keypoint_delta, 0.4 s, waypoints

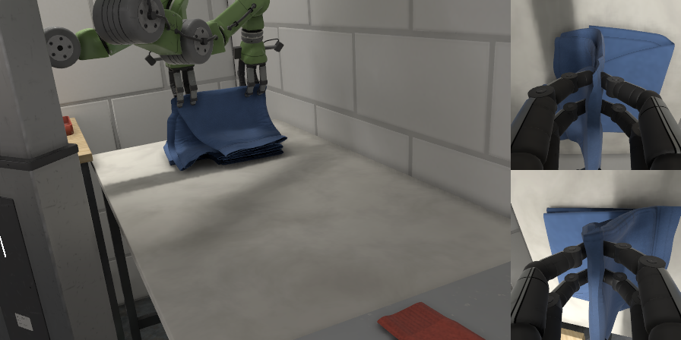R -35 279 1486, -10 97 23, 34 25 -91, 2, tips 19 -9 145, 18 9 145, -18 9 146, -18 -10 146. L -220 278 1418, 0 100 0, -35 0 94, 0, tips 17 7 146, 18 -9 146, -18 -11 145, -18 7 144. Base. Camera 452, -3 33 94, 100 9 0

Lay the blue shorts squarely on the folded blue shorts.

R462577598509506479506501486t500526484i500462473m500460470r500541472 L466579588501500500501500500t501469480i500542470m500540472r500465476 B500500500
